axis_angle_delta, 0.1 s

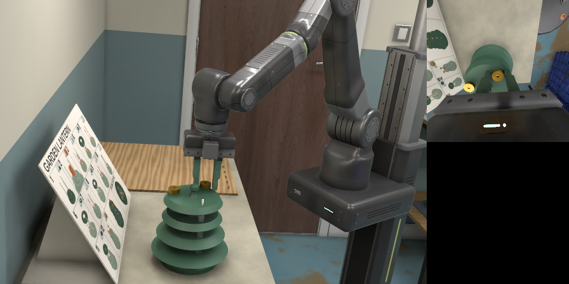R 600 49 995, 0 0 -100, -88 48 0, 31. Base. Camera 1223 917 1478, -56 -76 -34, -82 56 9

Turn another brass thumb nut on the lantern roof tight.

position: 0.0 0.0 0.0; rotation: 0.00 0.00 1.00 28.0
base: 0.0 0.0 0.0
